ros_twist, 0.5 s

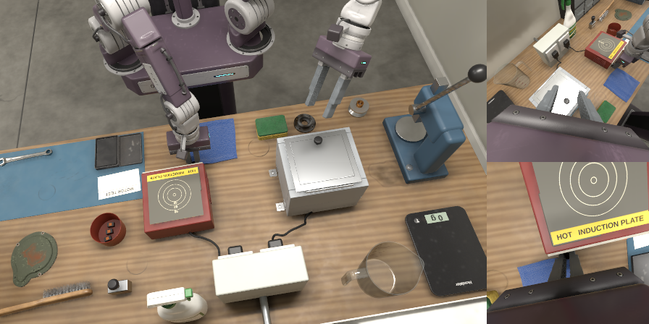R 378 -43 38, 6 -6 -100, 3 -100 6, 10. L 430 290 312, 43 -37 -82, -85 -48 -23, 46. Camera 897 77 1016, -45 2 -89, 15 99 -5

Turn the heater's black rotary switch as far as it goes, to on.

right_twist: {linear: {x: 0.002, y: -0.004, z: 0.002}, angular: {x: 0.53, y: -0.01, z: -0.01}}
right_gripper: {position: 0.000}
left_twist: {linear: {x: -0.001, y: 0.002, z: 0.000}, angular: {x: 0.00, y: 0.00, z: 0.00}}
left_gripper: {position: 0.046}
